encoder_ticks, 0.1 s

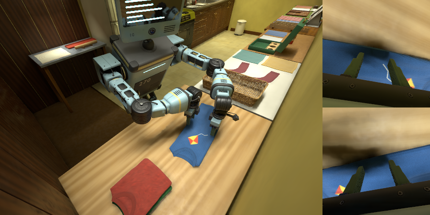R joints 109 6 -92 91 81 -87 68, 456 44 44, 1 1 -100, -29 96 0, 56. L joints 112 15 -92 66 86 -84 -112, 607 86 45, 0 0 -100, 29 -96 0, 56. Torso joints 391. Base. Camera 871 -503 766, -59 45 -67, 63 77 -4
3290,2121,1006,3080,2967,1056,2819,56,3322,2217,1000,2801,3029,1092,778,56,391,0,0,2048

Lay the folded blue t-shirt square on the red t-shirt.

3278,2120,998,3075,2955,1066,2816,56,3310,2216,998,2795,3020,1102,774,56,391,0,0,2048
